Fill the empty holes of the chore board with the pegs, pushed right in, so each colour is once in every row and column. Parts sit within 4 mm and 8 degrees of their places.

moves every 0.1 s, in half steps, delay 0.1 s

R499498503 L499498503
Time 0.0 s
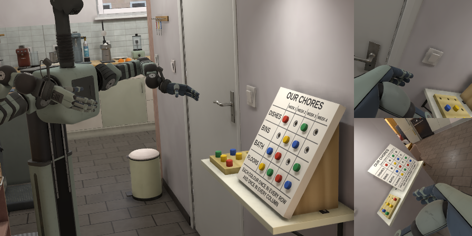C513 R424568643572518567555543428081t513490603i518589604m503590605r489590602e324585647 L510593762534534412409491461080t513510603i518411604m503411605r489410602e457568862

hold
Li501500500r500509501
L498500501m501500500r500536496
Li502500500m502500500r502553473
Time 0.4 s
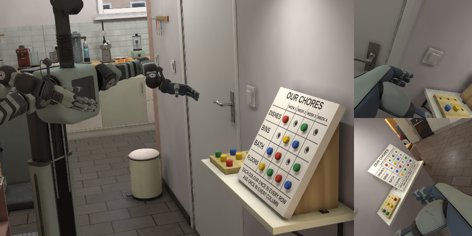C513 R424568643572518567555543429081t513490603i518589604m503590605r489590602e324585647 L510593762534534412408491461080t513510603i518411604m503411605r489416603e457568862

Lr502543457
Lr502520463
hold
Lr500501494
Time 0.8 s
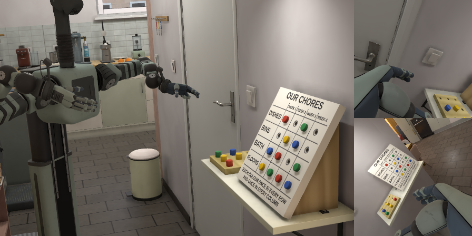C513 R424568643572518567555543429081t513490603i518589604m503590605r489590602e324585647 L510593762534534412409491461080t513510603i520411604m505411605r491467561e457567862

Lr500499496
B501498504
Lr500499498 B504493516
B508487532
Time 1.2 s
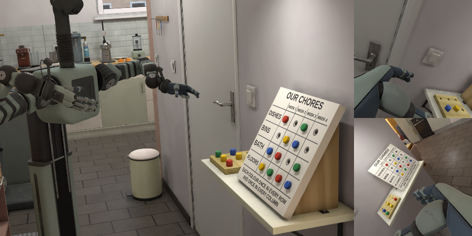C513 R425567643572518567556543429081t513490603i518589604m503590605r489590602e324585646 L510593763535534412409490460080t513511603i520411604m505411605r491466556e457567862

R499502496 B512481547
B515477559
B517473567
B518471571
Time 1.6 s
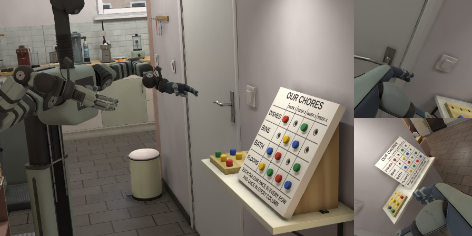C513 R443568642561518577566543438081t513490603i518589604m503590605r489590602e340585632 L509593773547534419416490447080t513511603i520411604m505411605r491466556e444567863

B518471572
B518473569
B516476562
B513480551
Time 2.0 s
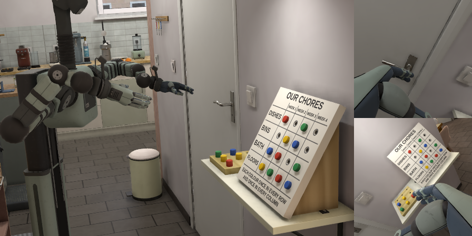C513 R468568645544518588577543453081t513490603i518589604m503590605r489590602e370585614 L506593787563534430429491431080t513511603i520411604m505411605r491466556e423567862

B509485538
B505491523
B502496508
B501496501
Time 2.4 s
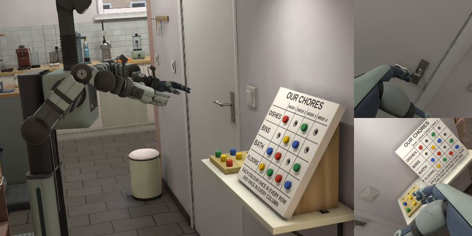C513 R480568648535518592581543461081t513490603i518589604m503590605r489590602e388585607 L504593793570534437436491424080t513511603i520411604m505411605r491466556e412568859

B502491500
B503483502
B505476503
B506470504
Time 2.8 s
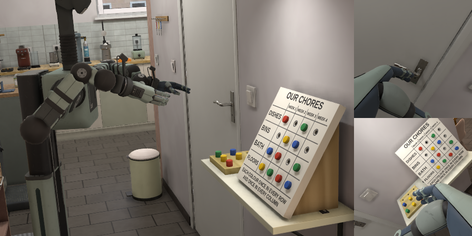C513 R481567645535518592581543461081t513490603i518589604m503590605r489590602e390585603 L504594790570533437436490424080t513511603i520411604m505411605r491466556e412567855

B507465504
B508460505
B509455506
B510451507
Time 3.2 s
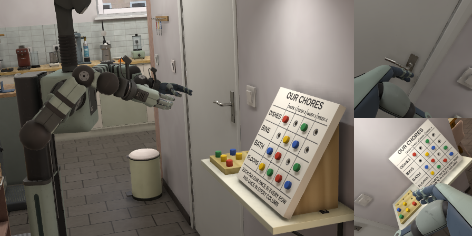C513 R485568630533518592582543462081t513490603i518589604m503590605r489590602e394585589 L506593775571534438437490423080t513511603i520411604m505411605r491466556e413567841

B511446507
B512442507
B513438508
B514436508
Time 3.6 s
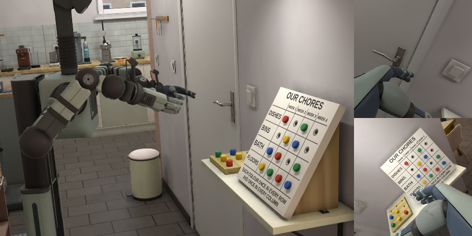C513 R491568609531518593583543464081t513490603i518589604m503590605r489590602e401585566 L509593754572534439439490422080t513511603i520411604m505411605r491466556e415567819

B514433509
B514432509
B515430509
B515429509
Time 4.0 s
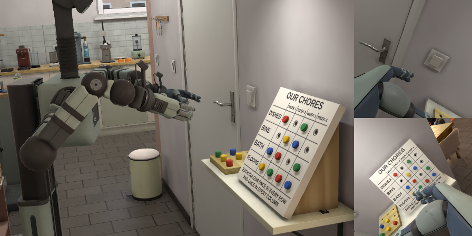C513 R500568583529518594584543466081t513490603i518589604m503590605r489590602e410585539 L514593729574534441441490420080t513511603i520411604m505411605r491466556e418567792

B515429509
B515429509
B514431509
B514431509
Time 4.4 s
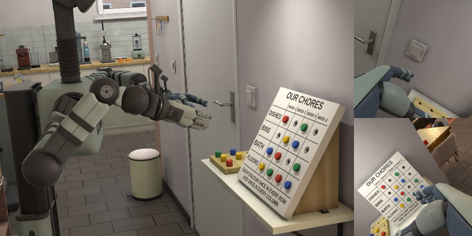C513 R510568555526518595584543468081t513490603i518589604m503590605r489590602e421585509 L520593702575534443443491419080t513511603i520411604m505411605r491466556e422567762

B514433509
B514436508
B513439508
B512443507
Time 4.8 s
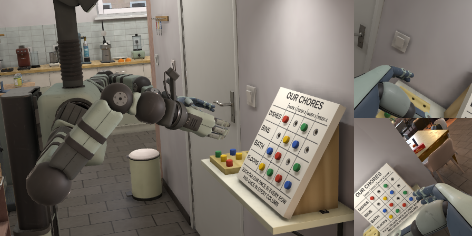C513 R519568530524518595585543470081t513490603i518589604m503590605r489590602e432585482 L526593677577534445445491417080t513511603i520411604m505411605r491466556e426567734

B511446507
B510451506
B509456506
B508461505
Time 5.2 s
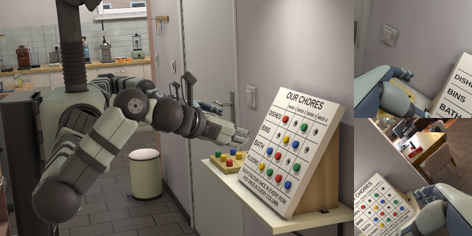C513 R527568510522518596586543472081t513490603i518589604m503590605r489590602e442585459 L531593657578534447447491416080t513511603i520411604m505411605r491466556e430568712

B507466505
B505472504
B504478503
B503484502
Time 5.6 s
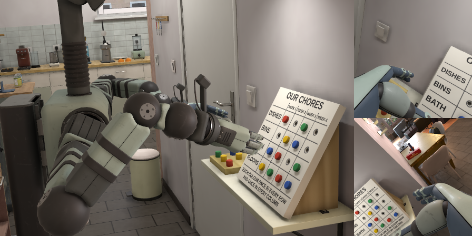C513 R533568499521518596586543473081t513490603i518589604m503590605r489590602e448585445 L534593645578534448448491415080t513511603i520411604m505411605r491466556e433568698

B502491501
hold
hold
hold
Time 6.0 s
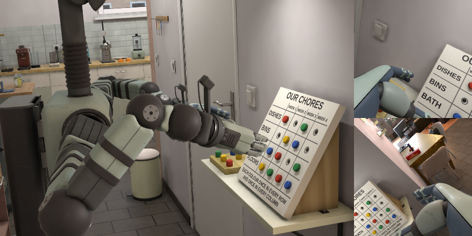C513 R534568496521518596586543474081t513490603i518589604m503590605r489590602e450585441 L535593642579534448448491415080t513511603i520411604m505411605r491466556e434568694

hold
hold
hold
R497504499 L498504501
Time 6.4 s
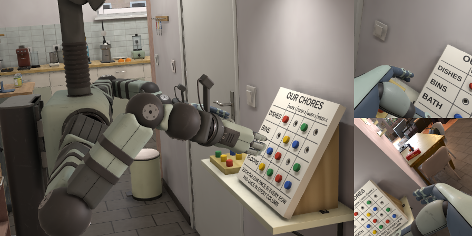C513 R534568496521518596586543473081t513490603i518589604m503590605r489590602e450585441 L535593643578534448448491415080t513511603i520411604m505411605r491466556e434567694

R496514501e500516500 L496514501e500516500
R497530503e502532499 L496530501e502530499
R498544501e502544499 L498544501e502544499
R500552500e498550501 L500554500e498552501
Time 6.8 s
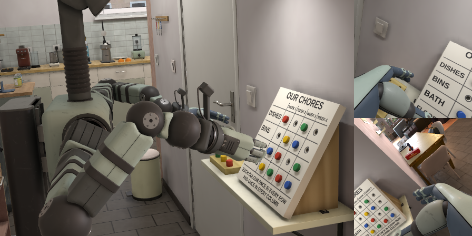C513 R533573496521518596586543473081t513490603i518589604m503590605r489590602e450588441 L534598643578534448448490415080t513511603i520411604m505411605r491466556e434571694

R498550501e496548501 L498552501e498550501
R496544501e498544501 L498544501e498544501
R496538499e500538500 L496536501e500538500
R497538499e500540500 L496538501e500540500
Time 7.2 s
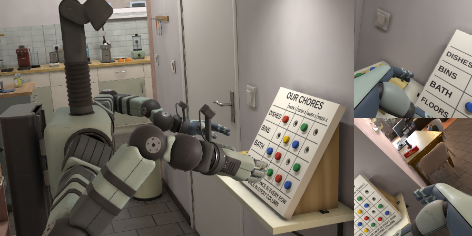C513 R533583496521518596586543474081t513490603i518589604m503590605r489590602e449599441 L535609643578534448448490415080t513511603i520411604m505411605r491466556e434581694

R498542501e502542499 L498540501e502542499
R498540501e502542499 L500542500e502542499
R498532501e504534499 L498532501e504534499
R498518501e506524498 L496520501e504524499
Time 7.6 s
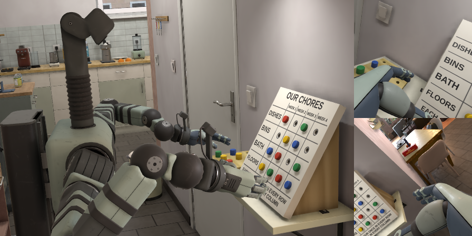C513 R534592496521518596586543473081t513490603i518589604m503590605r489590602e449607441 L535618643578534448448490415080t513511603i520411604m505411605r491466556e434590694

Le502506499
hold
hold
hold
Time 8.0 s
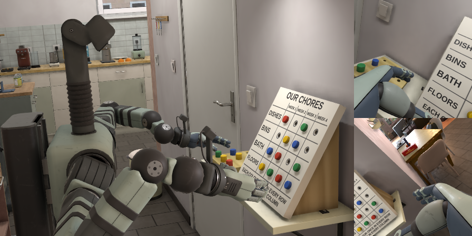C513 R534593496521518596586543473081t513490603i518589604m503590605r489590602e450610441 L535619643578534448448491415080t513511603i520411604m505411605r491466556e434593694

hold
L501500510503502503500t500497501i500506501m500503500
L506500523508506506500t500493501i500510501m500507500
L510500539516510509500t500490501i500511500m500510500
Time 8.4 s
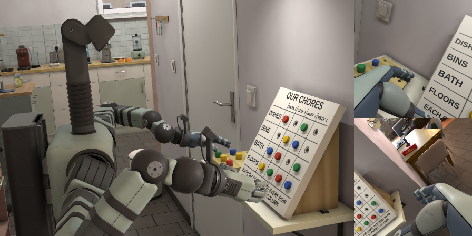C513 R534593496521518596586543473081t513490603i518589604m503590605r489590602e450610441 L535619644577536448447491416080t513509604i520415605m505412605r491466556e434593694

L509500550522514513500t500489500i500510500m500511500
L509498554525516517500t500490500i500510500m500511500
L511494554528518518500t500490500i500511500m500511500
L510492552528518518500i500505500m500511500
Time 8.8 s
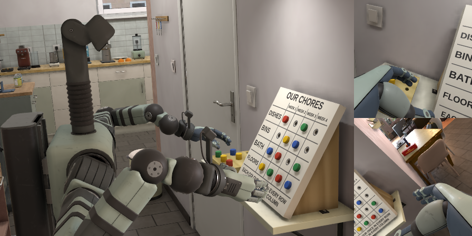C513 R534593496521518596586543473081t513490603i518589604m503590605r489590602e450610441 L537620655567552447439499421056t513496604i520429605m505426605r491466556e430598694

L509490548528518518500t500495500i500505500m500505500
L508490546528518518500t500496500m500504500
L510490545528518520500t500496500i500502500
L509490543528518520500i500502500
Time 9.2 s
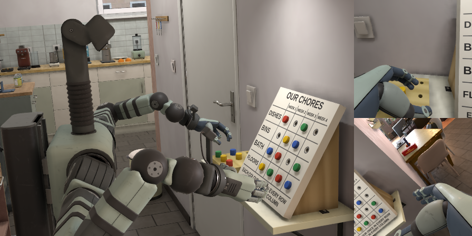C513 R534593496521518596586543473081t513490603i518589604m503590605r489590602e450610441 L539619665552570451428505431042t513489605i520435605m505434605r491466556e432594694

L509490542528518518500t501487498i500507499m500507498r500500498
L509492542528518518500t500498500i500499500m500501500r500500499e530464494
L509494542528518518500i500498500m500499500e531460491
L510496541528518518500r500500501e532456489
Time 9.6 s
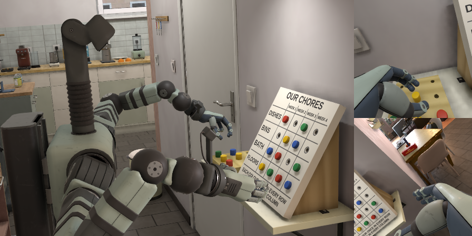C513 R534593496521518596586543473081t513490603i518589604m503590605r489590602e450610441 L541617674535585461418507443032t513482604i520438605m505438605r491466555e436585693

R497500499 L511494543529518517500
L511498543530518519500
L511502543528518518500t500501500
L514506544528518518500
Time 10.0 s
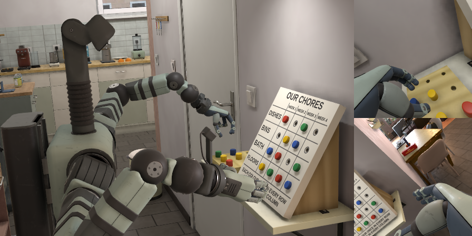C513 R533594496521518596586543473081t513490603i518589604m503590605r489590602e449610441 L543617684518595476410506456037t513485605i520436605m505436605r491466556e443576690

L515512548528518518500
L518522545528518518500
L520534538524516515500
L518538526516510509500
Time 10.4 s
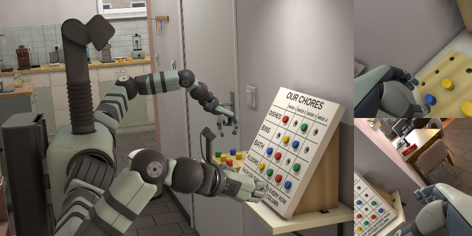C513 R534594496521518596586543473081t513490603i518589604m503590605r489590602e449610441 L547621694504600494405502470037t513486605i520436605m505436605r491466556e452569685

L512534515508504506500
L505520507
L501506502
hold
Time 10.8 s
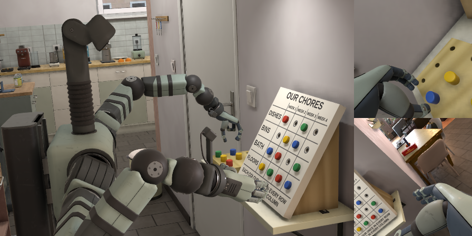C513 R534594496521518596586543473081t513490603i518589604m503590605r489590602e449610441 L549627697500600500404500473037t513486605i520436605m505436605r491466556e458569683

hold
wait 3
L496498499
hold
L496498501
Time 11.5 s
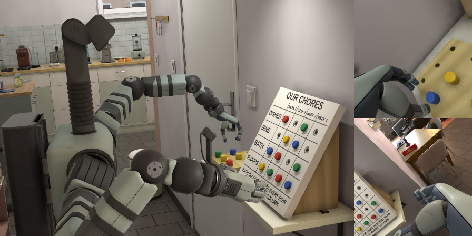C513 R534594496521518596586543473081t513490603i518589604m503590605r489590602e449610441 L549627697500600500404500473037t513486605i520436605m505436605r491466556e458569683

hold
hold
L503514501t500496500i500503500m500503500
L506530500i500501500m500501500
L506542500501502502500t500491499i500504500m500504500r500500498
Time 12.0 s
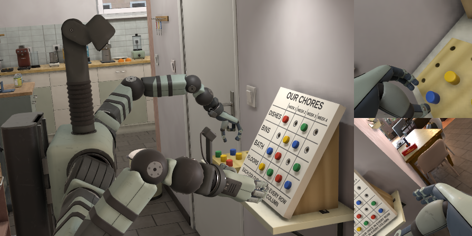C513 R533593496521518596586543473081t513490603i518589604m503590605r489590602e449610441 L549628698500600500404500473036t513485605i520436605m505436605r491466556e458569683

L504544501t500498500i500502500m500502500r501500500
L501538502t500497500i500505500m500504500
L498528501t500497500i500504500m500504500r500500501
L497514499i500504500m500504500
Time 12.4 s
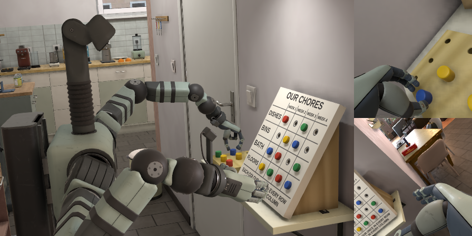C513 R534594496521518596586543473081t513490603i518589604m503590605r489590602e449610441 L551637698499600500404499474027t513480604i520440605m505440605r492466555e460572684

Lt500496500i500505500m500504500
Lt500496500m500504500
L498498501t500501500i500505500m500504500
Lt500497499i500502499m500501499
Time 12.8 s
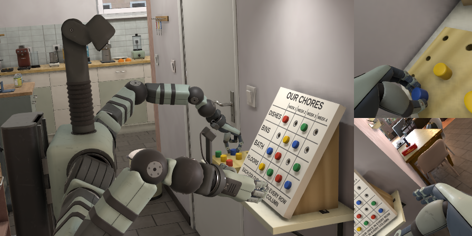C513 R533593496521518596586543473081t513490603i518589604m503590605r489590602e449610441 L550639698499600500404499474019t513477605i520445605m505444605r492466556e460573684

Lt501490497i499504498m500503498r500500498
Lt502482495i499505498m500505498
L497484499i499507498m500506498r500500497
L497468499m500507498
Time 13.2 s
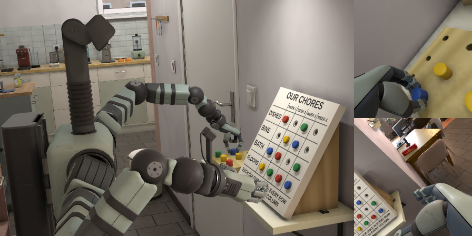C513 R534594496521518596586543473081t513490603i518589604m503590605r489590602e449610441 L550639698499600500404499474017t513476604i520446605m505445605r492466554e460573684

L499448496t501485495i499508498r500500498
L498434488501502497500r500500498
L497422463506508494500r500500498e483476495
L496424436512514487500
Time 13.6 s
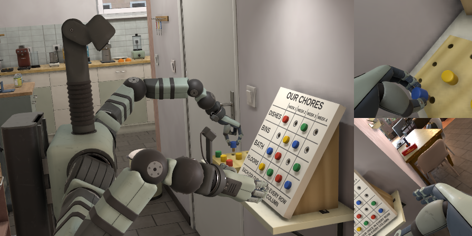C513 R534594496521518596586543473081t513490603i518589604m503590605r489590602e449610441 L551629697500600500403500474016t513475604i520446605m505445605r492466551e459569683

L498432418517518483500m499508497r500500498
L499440409519522481500
L503448408519524481500
L505454413519524481500r500499498
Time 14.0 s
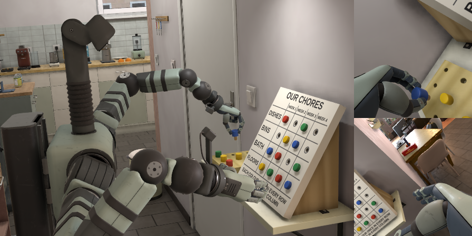C513 R533593496521518596586543473081t513490603i518589604m503590605r489590602e449610441 L551615681512599511402513487016t513475604i520446605m505445605r492466549e454565683

L506460417518524479500
L506462417518524479500
L506466421518524479500e504492494
L508466421520524478500r500499499e508492493
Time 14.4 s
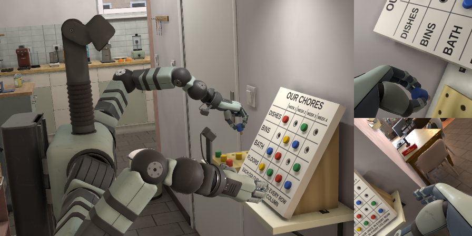C513 R534594496521518596586543473081t513490603i518589604m503590605r489590602e450610441 L553606663529593520404528507016t513475604i520446605m505445605r492465547e452561681

L510470422520524478500
L511470424518524479500
L511472424518524479500
L512470421520524478500
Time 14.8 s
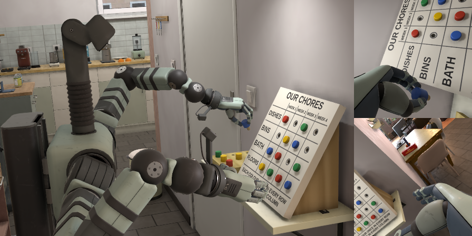C513 R534594496521518596586543473081t513490603i518589604m503590605r489590602e450610441 L556599646548584526413540529016t513475604i520446605m505445605r492464547e454559679

L514472421520524478500
L516472420519524481500
L517472417519524481500
L522470413518526479500e539490471
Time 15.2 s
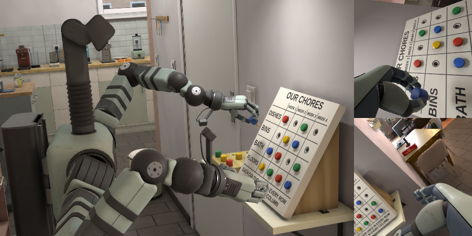C513 R534594496521518596586543473081t513490603i518589604m503590605r489590602e450610441 L560593629564571527427547549016t513475604i520446605m505445605r492464546e459555674

L527470410518524479500e545492467
L532474410518522479500
L539482414515520482500
L545488424510516488500
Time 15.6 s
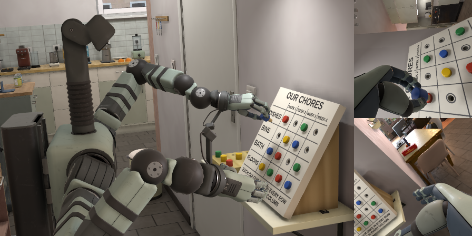C513 R534594496521518596586543473081t513490603i518589604m503590605r489590602e449610441 L567586610579557524444549567016t513475604i520446605m505445605r492464546e468552666

L545498454506508492500
L536506481
L519508500
L503502503
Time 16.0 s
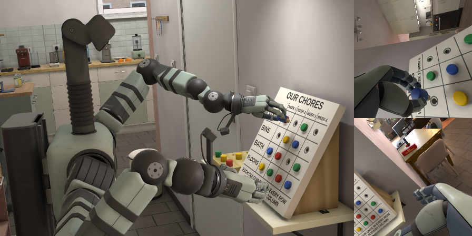C513 R534594496521518596586543473081t513490603i518589604m503590605r489590602e449610441 L577586599584551521452548573016t513475604i520446605m505445605r492464546e477552658

hold
hold
hold
hold
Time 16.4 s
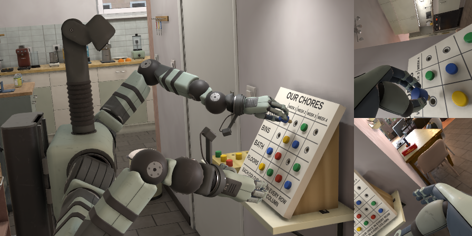C513 R533594496521518596586543473081t513490603i518589604m503590605r489590602e449610441 L578586599584550521452549573016t513475604i520446605m505445605r492464546e478552657

hold
L498498505i498509497r500499500
hold
hold
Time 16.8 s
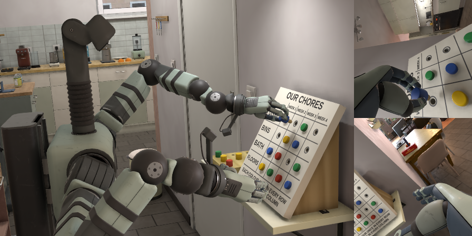C513 R534594496521518596586543473081t513490603i518589604m503590605r489590602e449610441 L578586599584551521452549573016t513475604i520446605m505445605r492464546e478552658

hold
L505504507502500499500
L512510510
L517512511501498497500
L516512509
